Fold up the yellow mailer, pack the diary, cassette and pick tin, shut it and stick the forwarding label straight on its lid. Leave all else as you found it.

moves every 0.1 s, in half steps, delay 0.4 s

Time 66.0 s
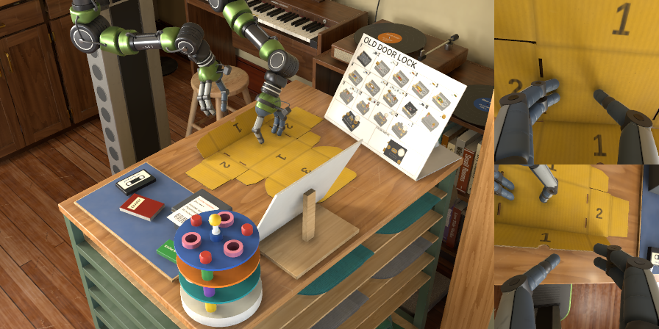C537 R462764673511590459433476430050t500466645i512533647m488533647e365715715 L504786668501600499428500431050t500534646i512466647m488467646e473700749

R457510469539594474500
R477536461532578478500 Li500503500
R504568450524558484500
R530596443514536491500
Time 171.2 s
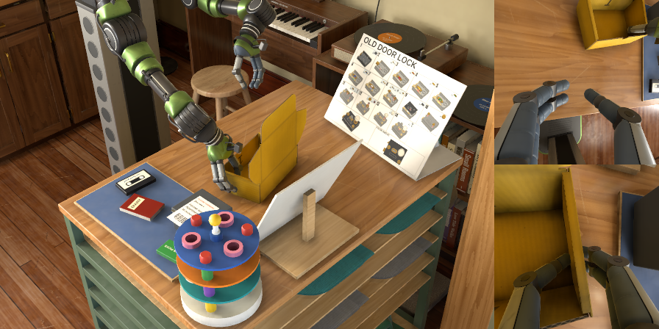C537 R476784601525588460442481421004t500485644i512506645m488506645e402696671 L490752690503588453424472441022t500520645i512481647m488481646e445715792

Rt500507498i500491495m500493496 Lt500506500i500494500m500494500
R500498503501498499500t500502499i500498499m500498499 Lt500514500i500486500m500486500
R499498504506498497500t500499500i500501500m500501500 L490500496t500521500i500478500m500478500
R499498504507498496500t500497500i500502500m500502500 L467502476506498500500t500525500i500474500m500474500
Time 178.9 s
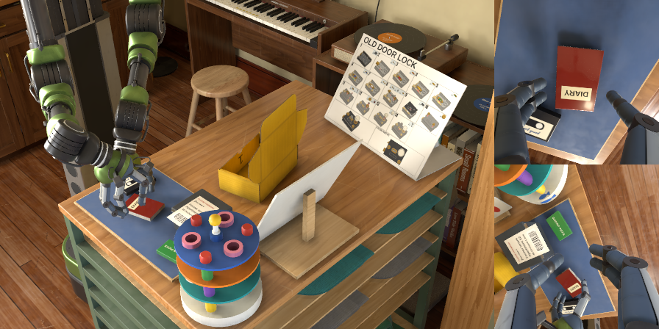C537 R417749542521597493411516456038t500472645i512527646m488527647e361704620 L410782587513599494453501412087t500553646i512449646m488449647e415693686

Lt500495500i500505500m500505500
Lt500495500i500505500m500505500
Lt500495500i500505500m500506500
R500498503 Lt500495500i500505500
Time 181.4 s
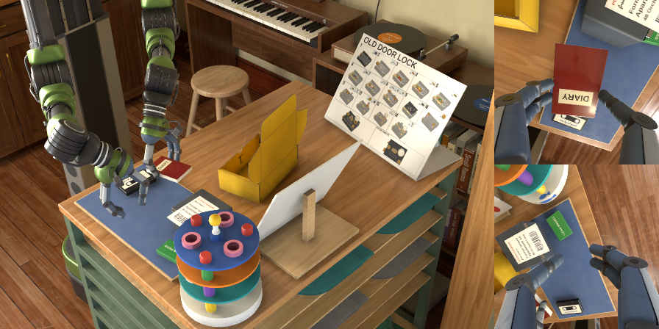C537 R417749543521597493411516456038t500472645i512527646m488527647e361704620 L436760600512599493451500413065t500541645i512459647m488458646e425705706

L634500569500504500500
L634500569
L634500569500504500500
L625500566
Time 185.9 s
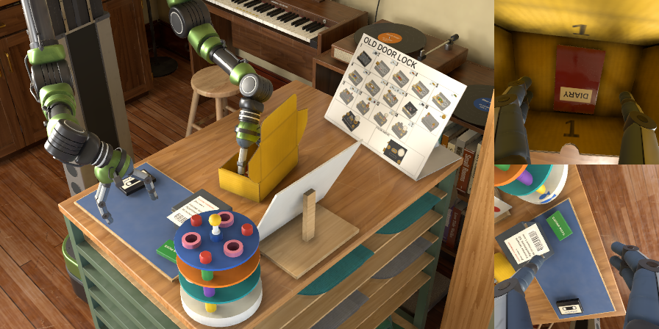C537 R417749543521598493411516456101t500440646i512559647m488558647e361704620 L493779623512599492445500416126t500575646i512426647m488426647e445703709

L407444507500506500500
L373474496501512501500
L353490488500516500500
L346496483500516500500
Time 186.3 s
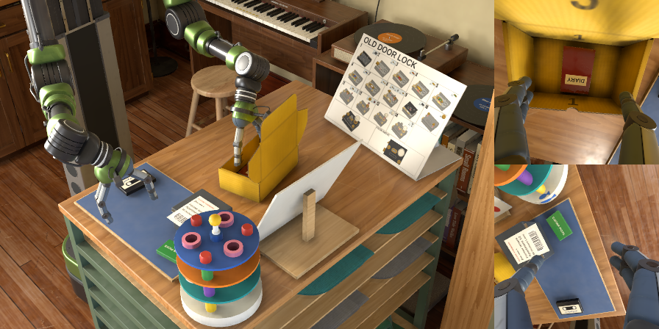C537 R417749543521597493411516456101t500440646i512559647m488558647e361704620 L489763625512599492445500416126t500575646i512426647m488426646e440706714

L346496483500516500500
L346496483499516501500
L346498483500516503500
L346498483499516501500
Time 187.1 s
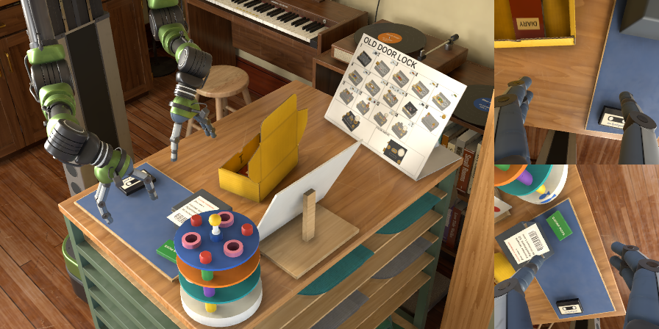C537 R417749543521597493411516456101t500440646i512559647m488558647e361704620 L443760620511599491433501426126t500575646i512426647m488426646e424711721

L370536487500514500500
L402566491499512501500
L441590495
L472588500
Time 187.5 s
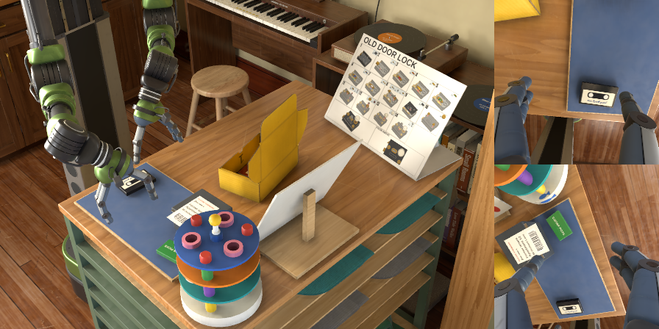C537 R417749543521597493411516456101t500440646i512559647m488558647e361704620 L418760617510599490426501432126t500575646i512426647m488426646e419711720

L492560503
hold
hold
L500502503
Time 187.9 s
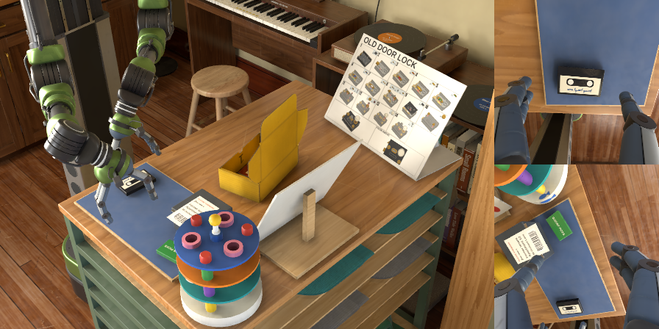C537 R417749543521597493411516456101t500440646i512559647m488558647e361704620 L406772615510599490423501436126t500575646i512426647m488426646e416711718

hold
hold
hold
hold
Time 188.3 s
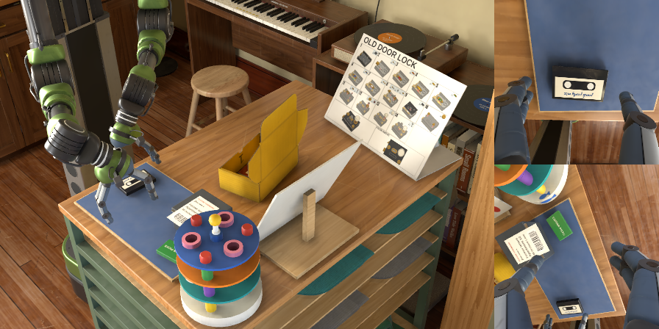C537 R417749543521597493411516456101t500440646i512559647m488558647e361704620 L405776615509599489423500436126t500575646i512426647m488426646e416711718

hold
R501496504
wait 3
L499508501500502500500t500496500i500504500m500505500
L500518500t500495500i500505500
L499530499i500505500m500505500
L500538500500502500500t500496500i500505500m500505500
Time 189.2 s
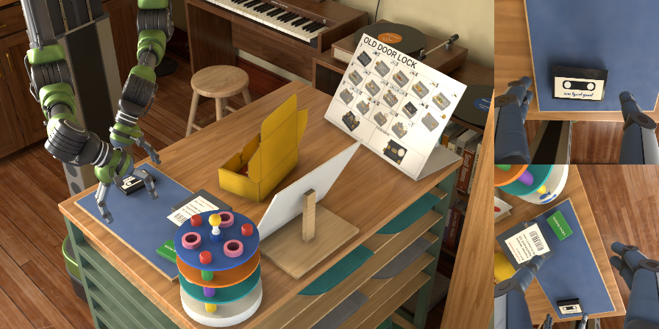C537 R417749543521597493411516456101t500440646i512559647m488558647e361704621 L405776615509599489423500436126t500575646i512426647m488426646e416711718

L499538501t500496500i500505500m500505500
L500532503t500496500i500504500m500505500
L500520503t500496500i500504500m500504500
Lt500496500i500504500m500504500
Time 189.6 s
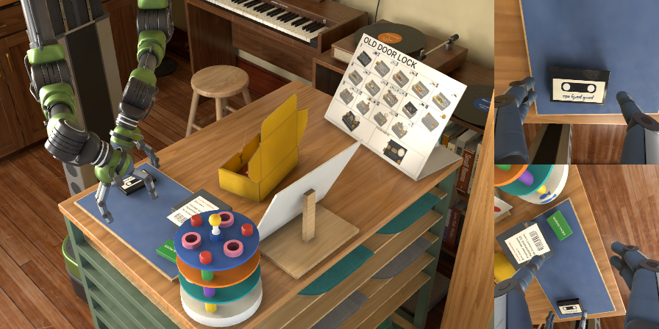C537 R417749543521597493411516456101t500440646i512559647m488558647e361704621 L405780615509599489422500437119t500569646i512433647m488433647e416710717

Lt500496500i500504500m500504500
Lt500497500i500504500m500505500
Lt500497499i500504500m500505500
Lt500497499i500504499m500506500
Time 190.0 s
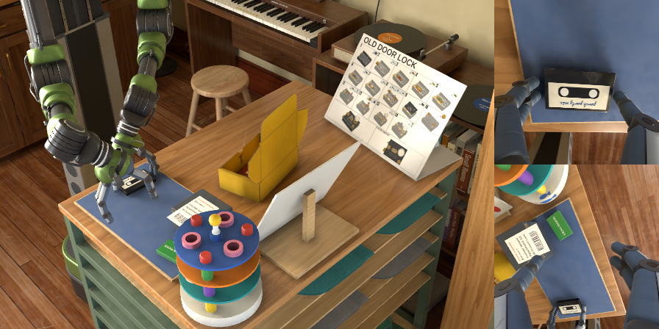C537 R417749543521597493411516456101t500440646i512559647m488558647e361704621 L405784614509599490422500437108t500564646i512439647m488438647e416710716

Lt500496500i500504500m500506501
Lt500501500i500499500m500507500
hold
hold
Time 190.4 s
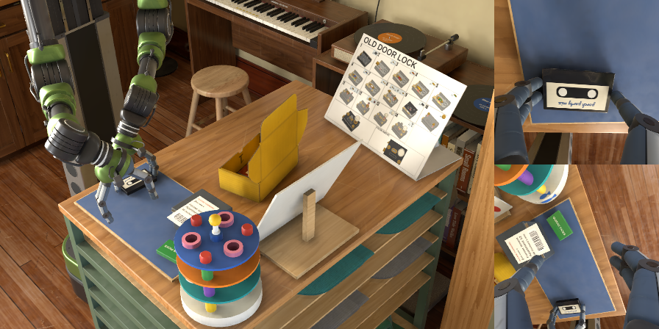C537 R417749543521597493411516456101t500440646i512559647m488558647e361704621 L405784615509599490422501437101t500560645i512443646m488441646e416710716

Lt500498500i500502500m500502501
L500496503t500493501i500505501m500505501
L500482503t500488501i500508501m500509501
L500462503t500487501i500510501m500511501
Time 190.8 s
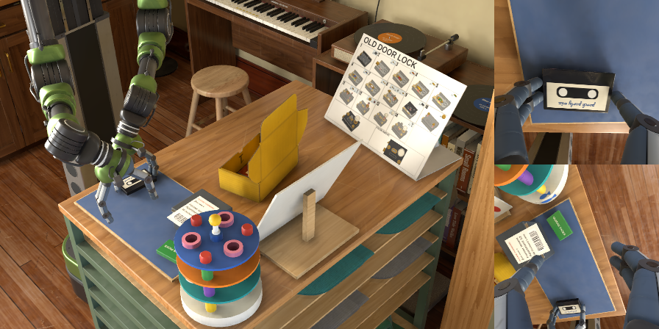C537 R417749543521597493411516456101t500440646i512559647m488558647e361704620 L405784615509599490422501437101t500561645i512442646m488444646e416710716

L500440503m500511501
L501422501t500488501i500510501m500512501
L510402504
L526390505500498500500
L560404511500492500500
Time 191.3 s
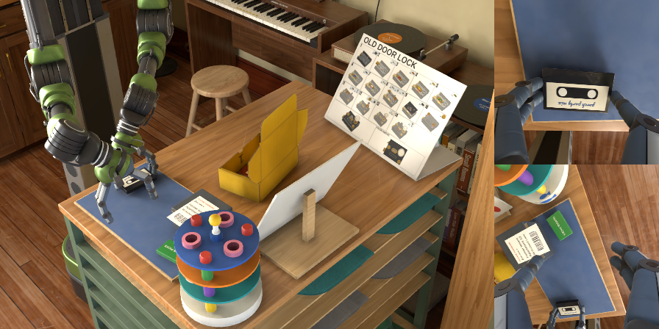C537 R417749543521597493411516456101t500440646i512559647m488558647e361704620 L405781615509599490422500437097t500558645i512443647m488444646e416710717

L596430516500488500500
L623460520500486500500
R500498503 L637480522500486500500
L643494522500484500500
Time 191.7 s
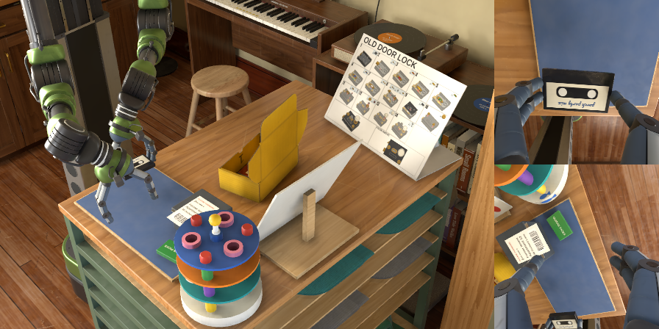C537 R417749543521597493411516456101t500440646i512559647m488558647e361704620 L407766615509599489422500437097t500558645i512444647m488444646e417711719

L643498522500484500500
L643500522501484499500
L643500522500484497500
L643500522500484497500
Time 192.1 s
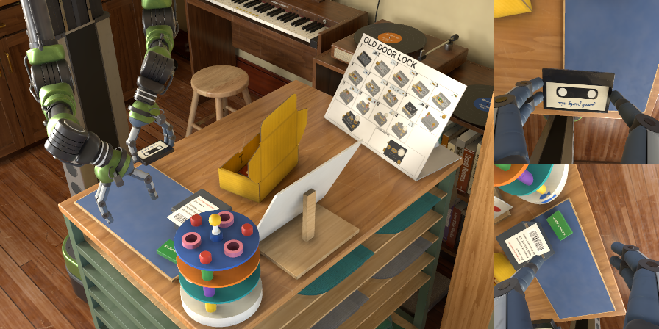C537 R417749543521597493411516456101t500440646i512559647m488558647e361704620 L426759617509599490427500431097t500558645i512444647m488444646e422711721

L643502522499484499500
L643502522500484500500
L643500522500484500500
L643500522501484499500
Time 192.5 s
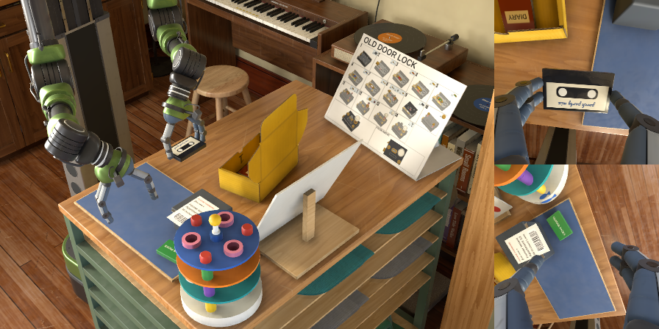C537 R417749543521597493411516456101t500440646i512559647m488558647e361704620 L449760620510599491434500425097t500558645i512444647m488444646e427711720

L635500523500484497500
L598498517
L555498512
L521498507500498500500
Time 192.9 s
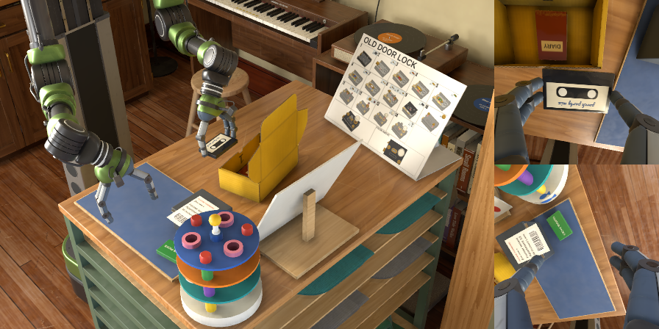C537 R417749543521597493411516456101t500440646i512559647m488558647e361704621 L472760624511599492440500420097t500558645i512444647m488444646e435708717

hold
hold
hold
L517530494
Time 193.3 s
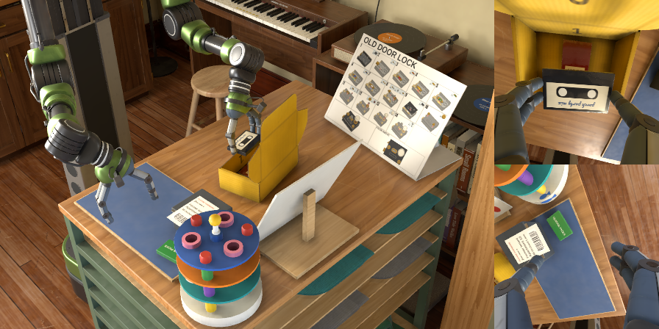C537 R417749543521598493411516456101t500440646i512559647m488558647e361704621 L488760626512599492445500416097t500558645i512444647m488444646e440707715

L532560487499502499500
L532580487
L523582491
L510576498
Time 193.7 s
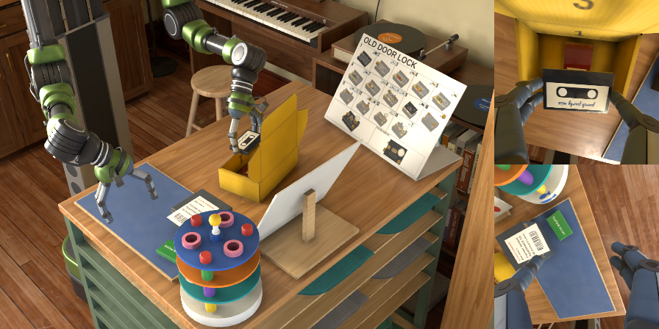C537 R417749543521597493411516456101t500440646i512559647m488558647e361704621 L488760626511599493445500416097t500558645i512444647m488444646e440706715

L503568503500500500500
L499554504
L499540504
L500524503
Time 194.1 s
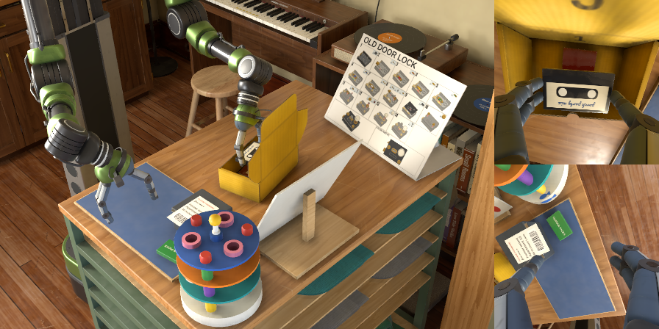C537 R417749543521598493411516456101t500440646i512559647m488558647e361704621 L493773624512599492445500417097t500558645i512444647m488444646e444704711

L500512503
hold
hold
hold
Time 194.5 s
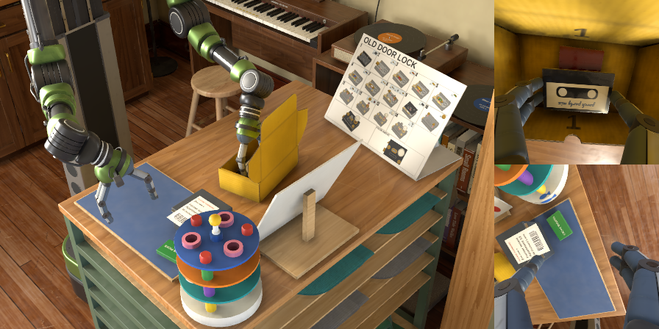C537 R417749543521597493411516456101t500440646i512559647m488558647e361704621 L493781624512599493445500417097t500558645i512444647m488444646e445702709

R509502503500514503500 Lt500494501i500505501m500506501
R518506504501528504500 Lt500499500i500500501m500500501
R527510504500538506500 Lt500502500i500499500m500499500
R528512503500542506500 L500494503t500503500i500498500m500498500
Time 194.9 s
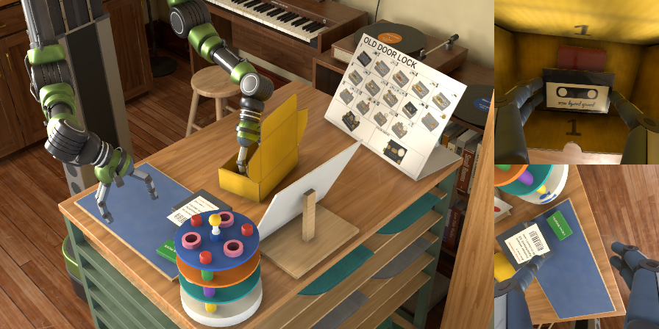C537 R417749543521597493411516456101t500440646i512559647m488558647e361704621 L493783624512599492445500417097t500558645i512444647m488444646e446702709

R531512502500544506500 L500468503t500504500i500497500m500497500
R530512501500544506500 L499438504t500507500i500492500m500491500
R531512502500544506500 L493416507t500509500i500490500m500489500
R528512503500544506500 L486408511m500492500
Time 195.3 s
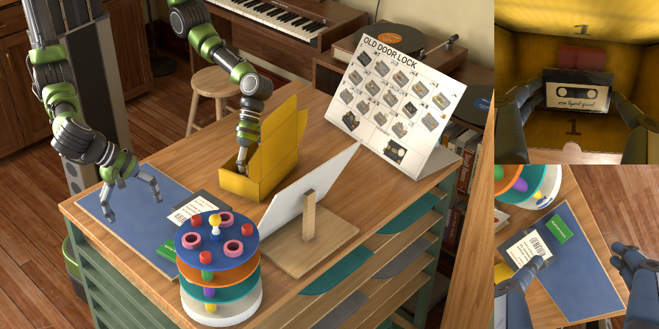C537 R420750543517598490405514472101t500440646i512559647m488558647e362705623 L493782624512599492445500417101t500560645i512442647m488442646e445702709

R531512502500544506500 L478406517t500503500
R530512501500544506500 L472412526499502499500
R530514501501544507500 L486426540491514489500
R530514501501544507500 L505444555484528476500
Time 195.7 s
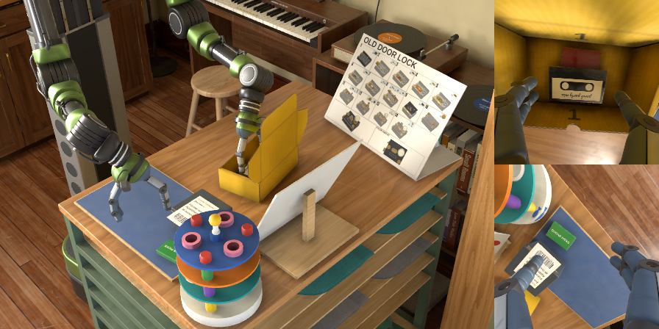C537 R425753542511599488401510496101t500440646i512559647m488558647e363706626 L492772624512599492445500417121t500570645i512432647m488431647e443704712

R531516502500544506500 L522458566477540466500
R533518501499542507500 L528464572474546464500
R533522501499542507500 L531466572473548462500
R531528500500542506500 L535466570471548461500
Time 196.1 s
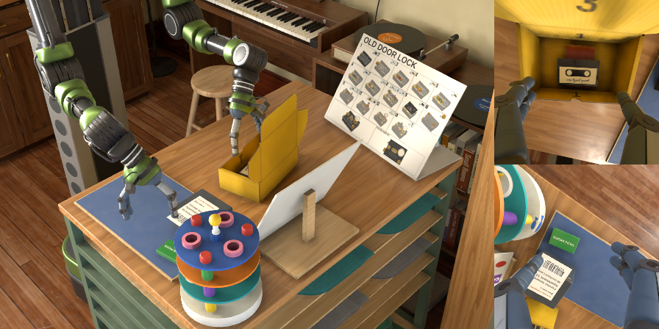C537 R430756542503599487402506521101t500440646i512559647m488558647e366706628 L490759629516598488440500420122t500570645i512431647m488431647e438708719

R528540500500540506500 L538466567471546461500
R527548498500534506500 L542468566471546461500
R520554497500524503500 L546468562471546461500
R514558500 L550468560471548461500
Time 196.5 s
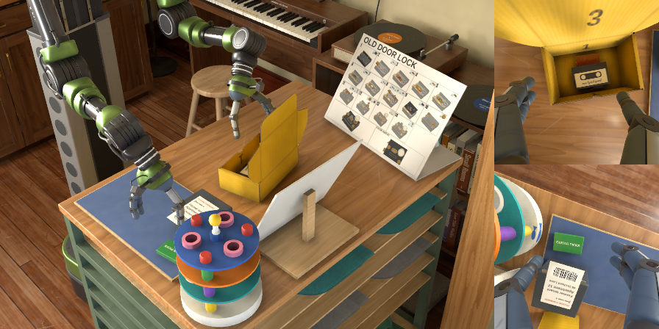C537 R435759542497599487410502543101t500440646i512559647m488558647e370705627 L495754640530590467422504438122t500570645i512431647m488431647e432712731

R507560499500506500500 L556470557471548461500
R504558499 L561470554471548461500
R503542500 L564470552471546461500
L566470550471546461500
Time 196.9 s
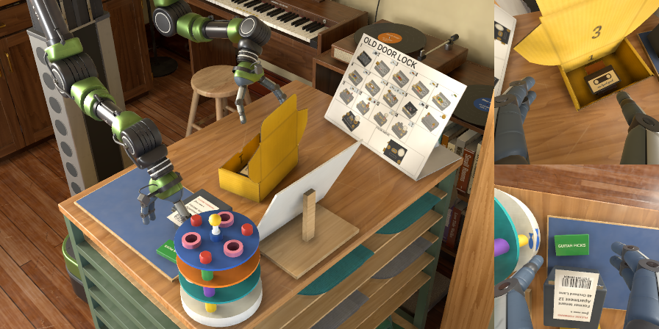C537 R439768541492599489418500557101t500440646i512559647m488558647e375703625 L502748649537575445410514459122t500570645i512431647m488431647e428714738

L567470549473546459500
L564472549473544462500
R497500503 L546478536480532472500
L526486522
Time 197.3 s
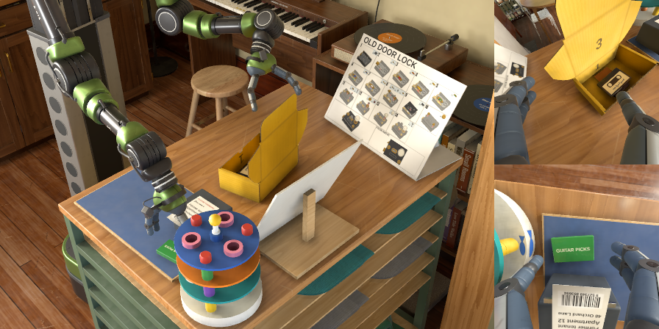C537 R439775541492599489418500558101t500440646i512559647m488558647e376701624 L513743657534557425406528480122t500570645i512431647m488431647e432713739

hold
L500496503500502497500
R497498500 L497498500
hold
